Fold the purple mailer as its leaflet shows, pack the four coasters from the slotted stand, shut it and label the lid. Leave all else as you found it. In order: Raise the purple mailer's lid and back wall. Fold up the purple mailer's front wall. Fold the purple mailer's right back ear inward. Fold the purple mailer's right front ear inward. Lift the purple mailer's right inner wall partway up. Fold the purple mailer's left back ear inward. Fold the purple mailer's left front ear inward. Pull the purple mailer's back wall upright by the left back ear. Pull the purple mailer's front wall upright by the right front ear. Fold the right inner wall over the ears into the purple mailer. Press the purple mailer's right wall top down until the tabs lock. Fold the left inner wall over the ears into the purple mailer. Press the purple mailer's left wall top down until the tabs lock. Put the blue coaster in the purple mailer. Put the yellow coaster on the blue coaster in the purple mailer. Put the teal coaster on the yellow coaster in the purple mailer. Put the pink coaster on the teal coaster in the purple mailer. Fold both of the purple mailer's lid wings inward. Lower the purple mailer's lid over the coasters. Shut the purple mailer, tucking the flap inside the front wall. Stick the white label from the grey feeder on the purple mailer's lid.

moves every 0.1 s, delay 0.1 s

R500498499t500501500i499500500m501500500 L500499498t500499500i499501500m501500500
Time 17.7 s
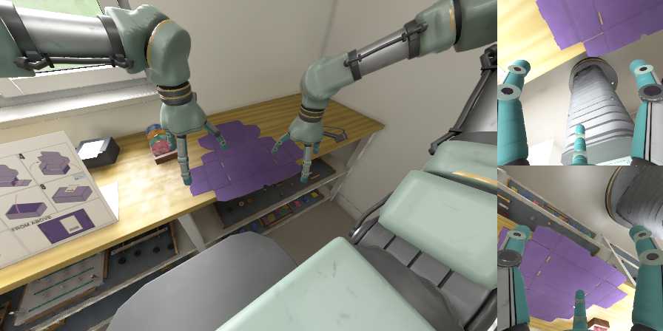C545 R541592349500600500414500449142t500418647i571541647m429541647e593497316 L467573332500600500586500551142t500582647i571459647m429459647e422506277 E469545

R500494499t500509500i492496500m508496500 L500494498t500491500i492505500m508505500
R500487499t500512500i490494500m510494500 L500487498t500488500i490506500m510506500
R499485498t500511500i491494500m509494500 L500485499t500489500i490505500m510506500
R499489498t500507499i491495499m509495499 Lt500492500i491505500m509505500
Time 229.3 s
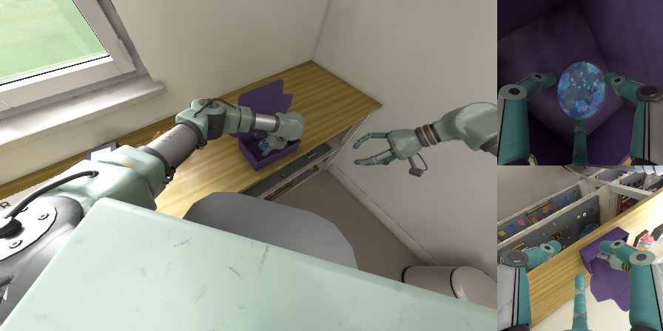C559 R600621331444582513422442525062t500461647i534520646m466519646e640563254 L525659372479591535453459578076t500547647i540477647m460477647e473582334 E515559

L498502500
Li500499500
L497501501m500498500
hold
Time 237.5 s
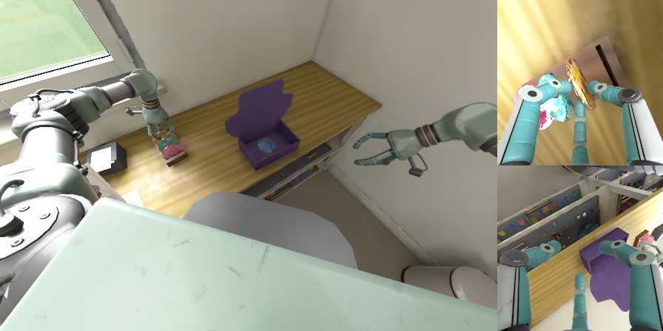C559 R600621331444582513422443525062t500461647i534520646m466519646e641563254 L403646378486598489439500579025t500520647i518489646m482490646e392568319 E515559

Lt500495500i496502500m504502500
Lt500495500i496502500m504502500
Lt500495500i496502500m504502500
Lt500495500i496502500m504503500
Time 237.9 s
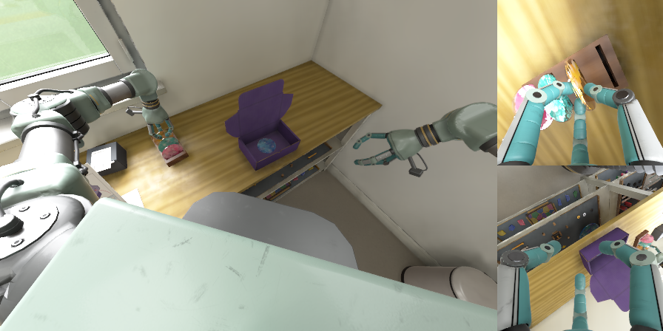C559 R600621331444582513422443525062t500461647i534520646m466519646e641563254 L403646378486598489439500579014t500514647i514492647m486492647e392568319 E515559

Lt500500499i496503500m500501500
Lt500501499i495503499
Li495504499
Lt500495498i497502498m504503498
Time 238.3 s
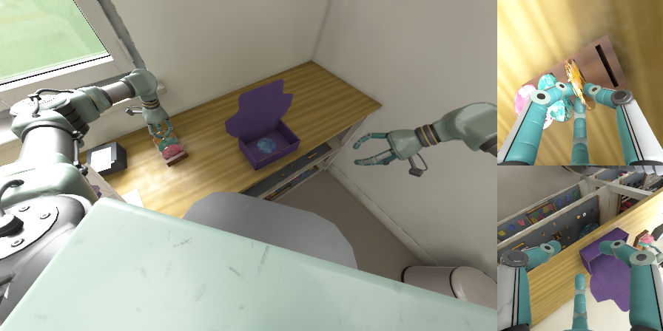C559 R600621331444582513422442525062t500461647i534520646m466519646e641563254 L403646378486598489439500579012t500515647i510493647m487492647e392568319 E515559

Lt500490496i494504496m510505495
Lt500487494i490507493m514508492
Lt500488494i489509492
Lm508509495
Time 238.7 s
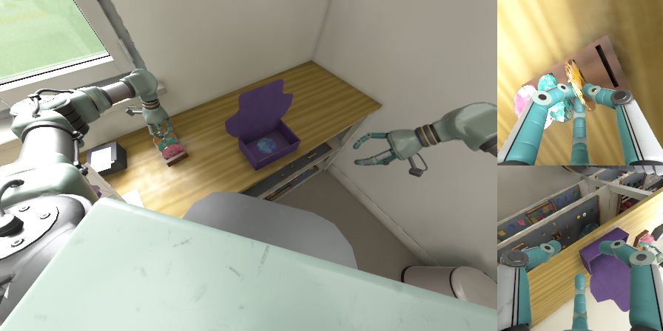C559 R600621331444582513422443525062t500461647i534520646m466519646e641563254 L403646378486598489439500579005t500512646i508493646m493493645e392568319 E515559

Lt500489495i491509494
Lm506509495
hold
Li493509494
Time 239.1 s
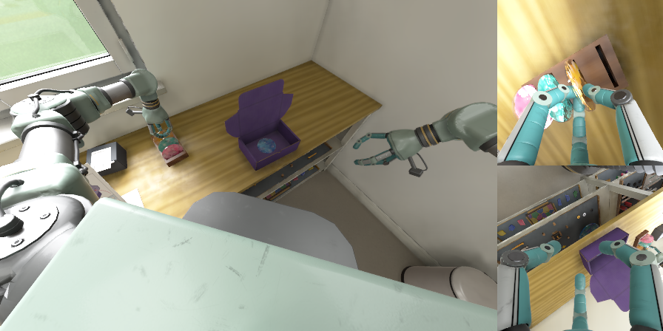C559 R600621331444582513422443525062t500461647i534520646m466519646e641563254 L403646378486598489439500579005t500512647i507494645m493494645e392568319 E515559

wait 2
Lt500488494i493510494m505509495
hold
L501497499
L501490499i494510495m505509496
L501481499
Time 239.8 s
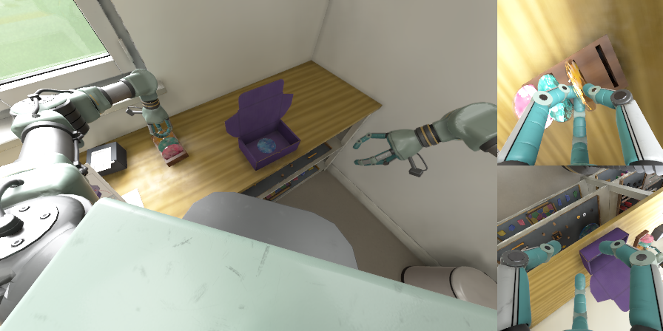C559 R600621331444582513422443525062t500461647i534520646m466519646e641563254 L403645378486598489439500579005t500513647i507494645m492494645e392567319 E515559

L500475498
L500470498m504510496
L500463498
L500453499
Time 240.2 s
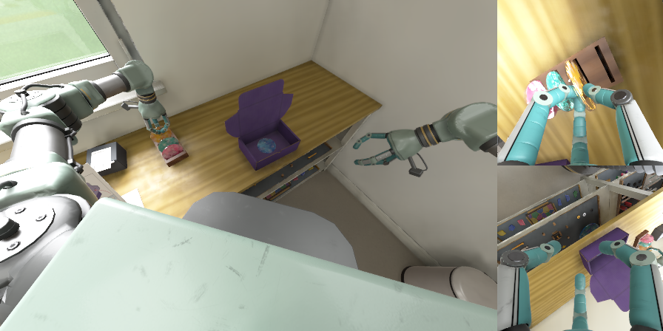C559 R600621331444582513422443525062t500461647i534520646m466519646e641563254 L403636378486599490439500579005t500513647i507495645m492495645e390563318 E515559

L500446499t500487493i496510495m504509496e497475501
L501447499e499473503
L500462499e501482503
L500480499m503510496
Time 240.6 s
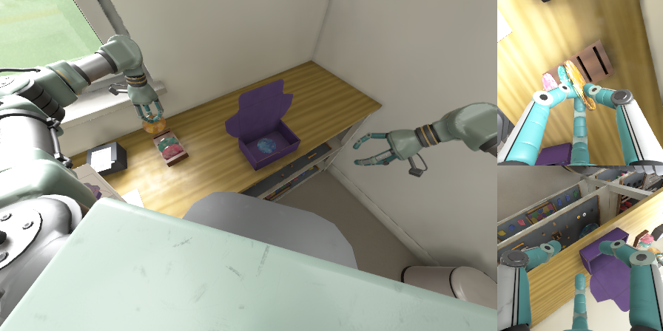C559 R600622331444582513422442525062t500461647i534520646m466519646e641563254 L403619378486599490439500579005t500513647i507495645m492495645e388555318 E515559

hold
hold
hold
hold
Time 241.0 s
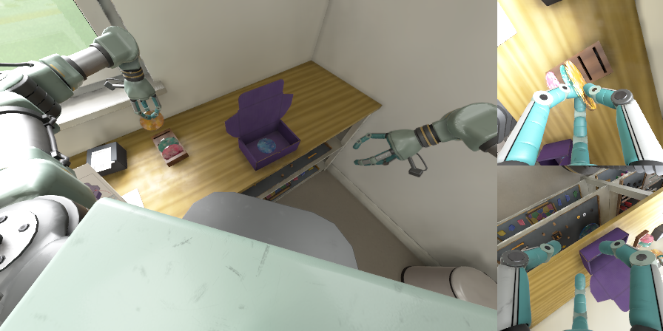C559 R600622331444582513422443525062t500461647i534520646m466519646e641563254 L403618378486599489439500579005t500513647i507495645m492496645e388555318 E515559

hold
L520493489502500500500
L540488480503501501500
L556484473505502502500
L560483472507502502500
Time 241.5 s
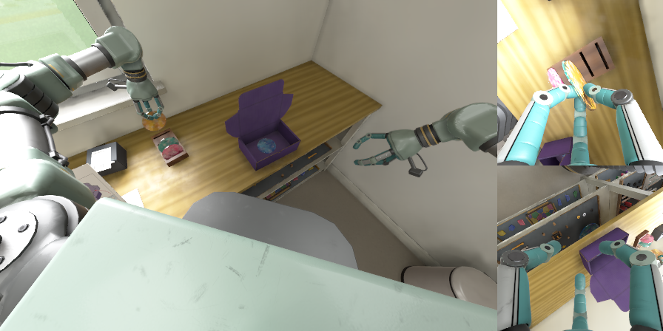C559 R600622331444582513422443525062t500461647i534520646m466519646e641563254 L411616375486599492440498580005t500513647i507495645m492496645e387553317 E515559

L560484472508502502500
L560484472509502502500
L559484472508503503500t500485492i497510496m502509496
L559484472508503503500
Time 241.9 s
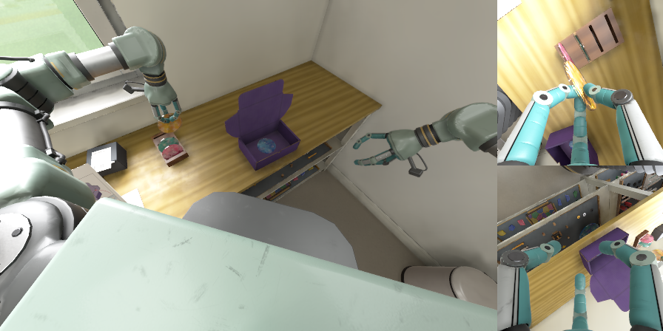C559 R600622331444582513422442525062t500461647i534520646m466519646e640563254 L432611366483598502442488581005t500513647i507495645m492496645e389550319 E515559

L559484472508502502500
L560486473508502502500
L561488476509502502500
L563491479509503502500
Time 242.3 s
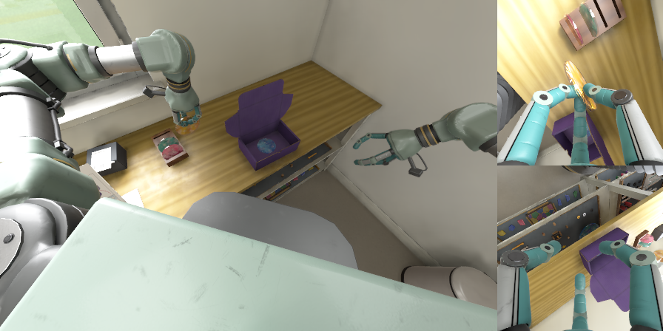C559 R600622331444582513422442525062t500461647i534520646m466519646e640563254 L452606357479597513445478581005t500513647i507495645m492495645e400545327 E515559

L564496484509503502500
L565501489508503502500
L564507496509502503500
L562512503509502503500
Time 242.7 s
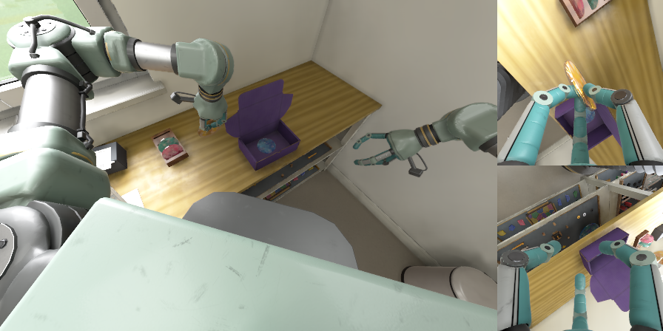C559 R600622331444582513422442525062t500461647i534520646m466519646e640563254 L475605353477594524449468580005t500513647i507495645m492495645e421540338 E515559

L560518510509503502500
L557523516509503502500
L555526519509503502500
L553528522509503502500
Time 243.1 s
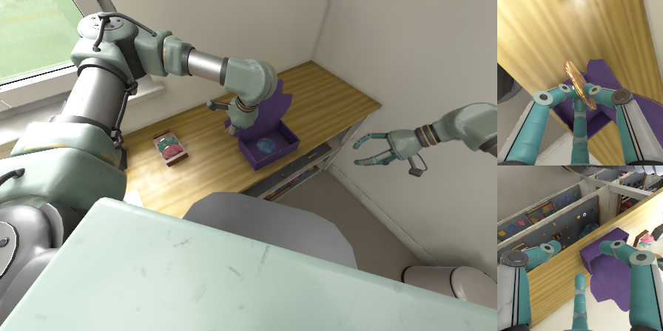C559 R600622331444582513422442525062t500461647i534520646m466519646e640563254 L495612357474590534453457577005t500513647i507495645m492495645e444544342 E515559

L553528522509503502500e557536499
L552528523508503502500
L553527523506502501500
L549528523
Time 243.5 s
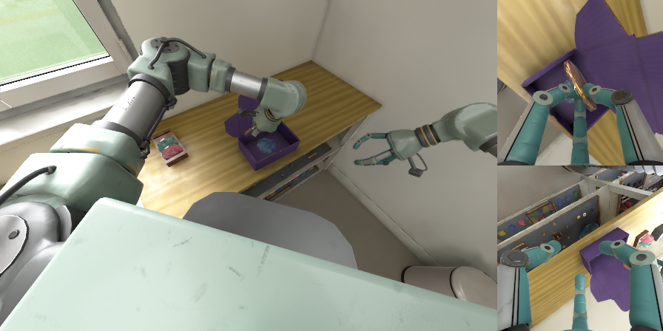C559 R600622331444582513422442525062t500461647i534520646m466519646e640563254 L514622365473586544456449574005t500513647i507495645m492495645e464556341 E515559

L531533521
L510538518
L493542516
L488541515
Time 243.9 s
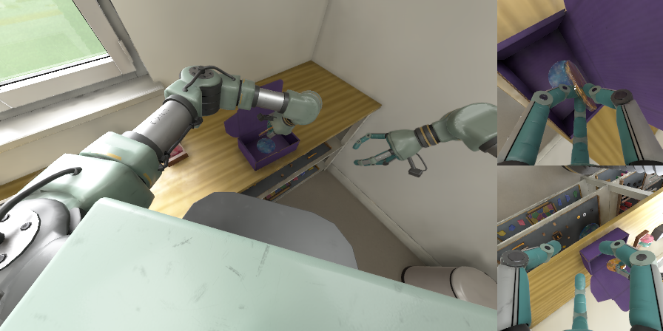C559 R600622331444582513422442525062t500461647i534520646m466519646e639563254 L525634373473585545457447573005t500513647i507495645m492495645e472568338 E515559

L489532512
L493521507
L496512504
L497509502
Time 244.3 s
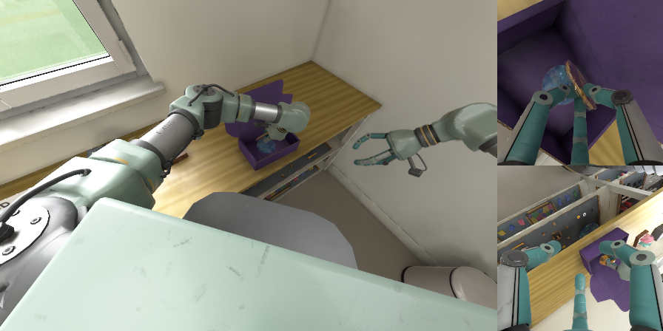C559 R600622331444582513422442525062t500461647i534520646m466519646e640563254 L522645377473585545457447573005t500513647i507495645m492495645e472575336 E515559

hold
L498502500
hold
hold
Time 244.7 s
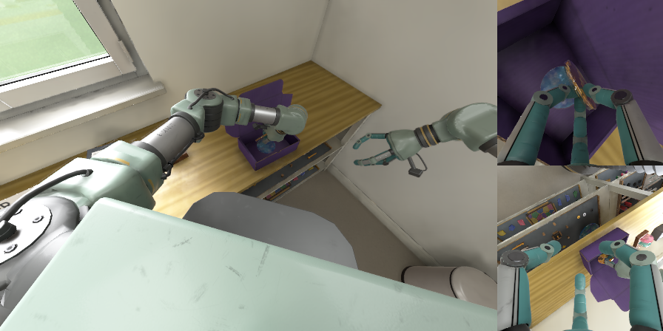C559 R600622331444582513422442525062t500461647i534520646m466519646e640563254 L522647377473585545457447573005t500513647i507495645m492495645e471576336 E515559

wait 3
L498498499
L497498499
hold
hold
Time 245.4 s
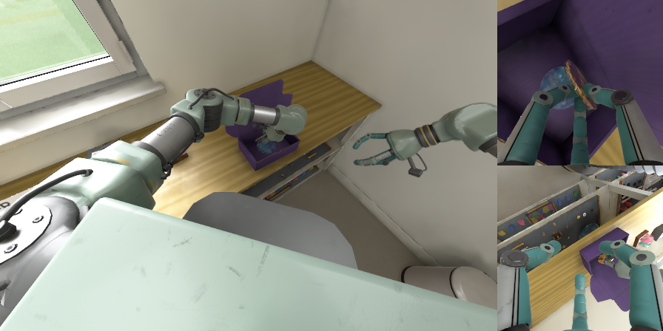C559 R600622331444582513422442525062t500461647i534520646m466519646e640563254 L521647378473585545457447573005t500513647i507495645m492495645e471576336 E515559

hold
L499499498t500489494i497506497m503505498
L499499497t500496498i499502499m501502499
L500499496t500501500i501500500m499500500
L500501496499500499500t500502500i502499500m498499500
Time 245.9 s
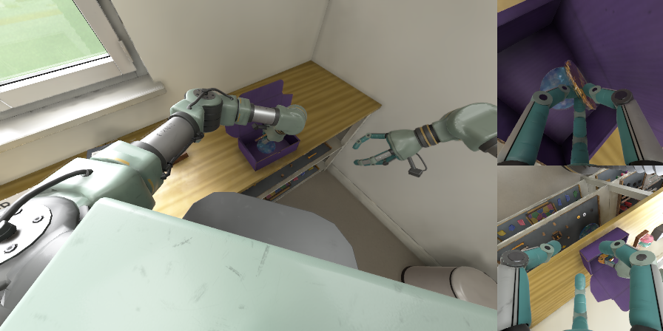C559 R600622331444582513422442525062t500461647i534520646m466519646e640563254 L521647377473585545457447573007t500514647i508494645m492494645e471576336 E515559

L502504494498500498500t500503500i503499500m497499500
L503507492496500498500t500504500i504498500m496498500
L503510491496500497500t500512500i513494501m488494501
L503512491495500497500t500518499i519490501m481490501
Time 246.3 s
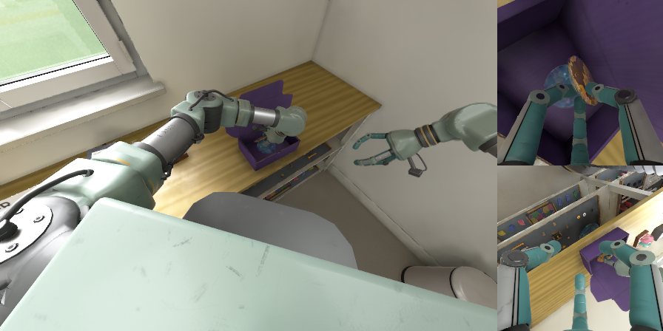C559 R600622331444582513422442525062t500461647i534520646m466519646e640563254 L523650375475587542456451575019t500521647i513491646m487492645e471577336 E515559

L503514492495500497500t500522499i524487501m476487501
L502515494495500497500t500519500i521489501m479488501
L501514495496500497500
L500513497496500497500i507497500m494496500
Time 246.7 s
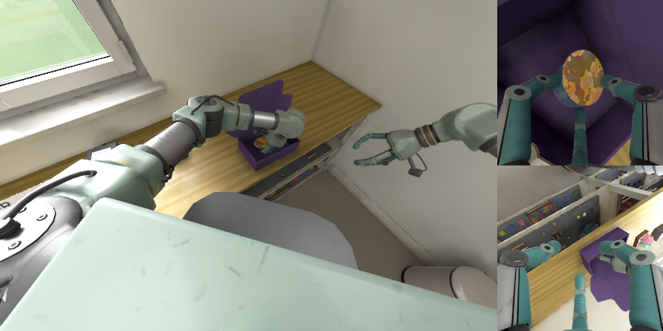C559 R600622331444582513422442525062t500461647i534520646m466519646e640563254 L524656373478590537454457578072t500545647i538478647m462478647e471581335 E515559

L499509498
L499505499
L499501500
L498499500
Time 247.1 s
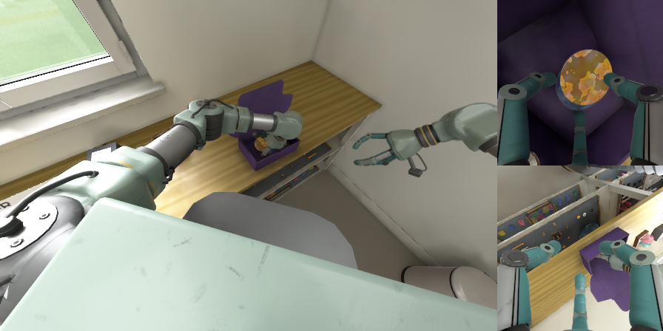C559 R600622331444582513422442525062t500461647i534520646m466519646e640563254 L524659372480591535454460579076t500546647i540477647m460477647e471582334 E515559

L497498500
L497497500
L497497501
hold
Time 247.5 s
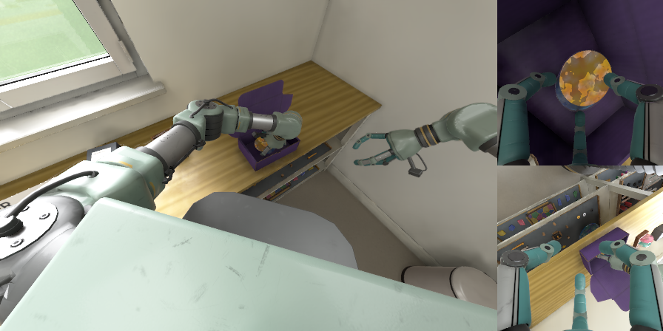C559 R600622331444582513422442525062t500461647i534520646m466519646e640563254 L524658373480591535454460579076t500546647i540477647m460477647e471582334 E515559

L498498501
L498498501
L498497501
L498495500
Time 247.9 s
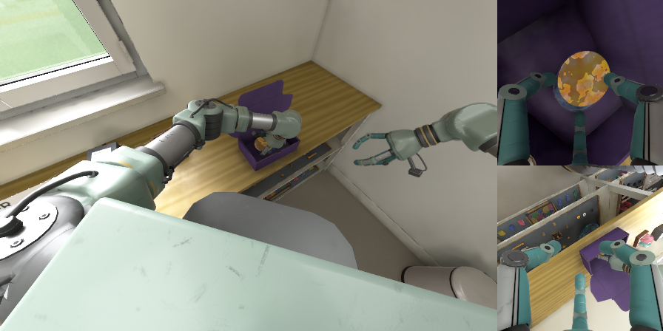C559 R600622331444582513422442525062t500461647i534520646m466519646e640563254 L523658374480591535453460579077t500546647i540477647m460476647e471582334 E515559

L498485499
L499474497
L501465496
L501463495
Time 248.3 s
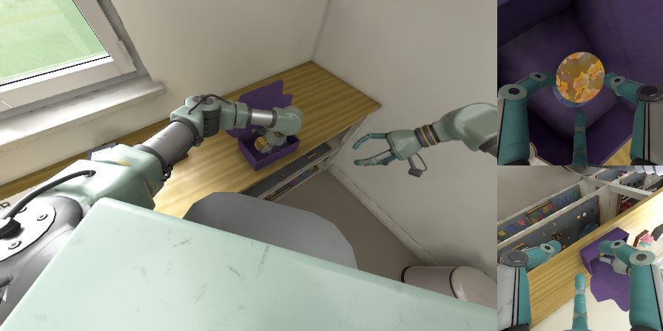C559 R600622331444582513422442525062t500461647i534520646m466519646e640563254 L524651373480591535453460579077t500546647i540477647m460476647e469578336 E515559

L501462496
L500464496
L500475497
L499486498
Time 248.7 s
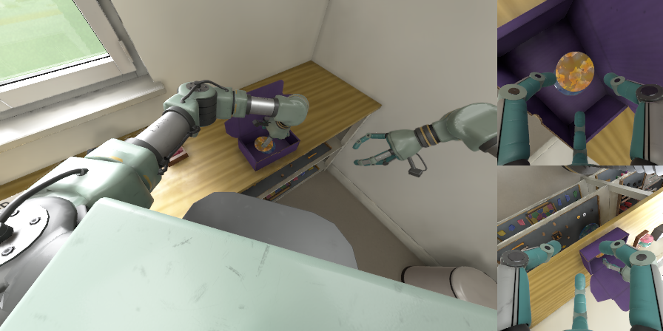C559 R600622331444582513422442525062t500461647i534520646m466519646e640563254 L524640372480591535454459579077t500546647i540477647m460476647e468571338 E515559

hold
L499498499
hold
L496498497t500495500i496502500m503502500
L478494489499500500500t500488500i489506500m510506500
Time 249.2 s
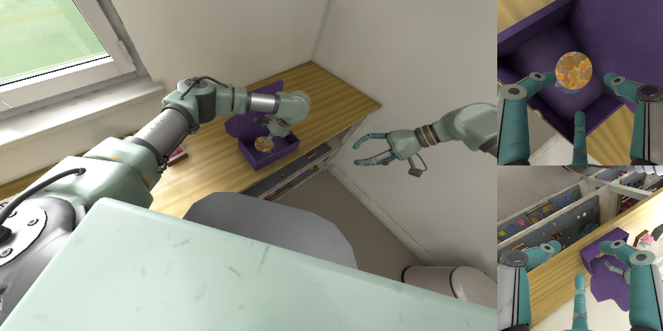C559 R600622331444582513422442525062t500461647i534520646m466519646e640563254 L524639372480591535453460579075t500545647i540477647m460477647e468570338 E515559

L458488480497499499500t500488500m510506500
L442484473495498499500t500487500i489506500m510506500
L437483470493497498500t500494500m510506500
L436483469491497499500t500494500i495503500m504503500
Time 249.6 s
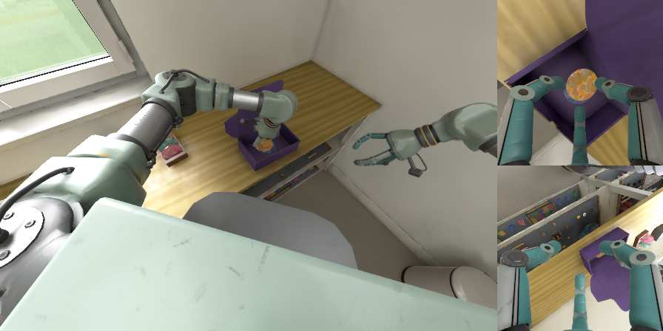C559 R600622331444582513422442525062t500461647i534520646m466519646e640563254 L508635364480593531452464580046t500530647i527484647m472484647e451565341 E515559

L437483470491497499500i496503500m505503500
L437483472491497499500t500495498i495503498m504502498
L436483475491496499500t500499500i498501500m502501500
L433485484490496498500i499500500
